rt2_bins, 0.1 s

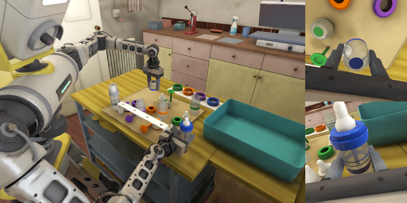R 511 103 53, 71 68 -19, 69 -73 0, 50. L 396 471 102, 0 0 -100, -70 72 0, 53. Base. Camera 337 -503 603, 4 85 -53, 100 -6 -2

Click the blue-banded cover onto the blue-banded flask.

0 128 128 128 128 128 128 161 133 111 133 129 127 140 138 128 128 128
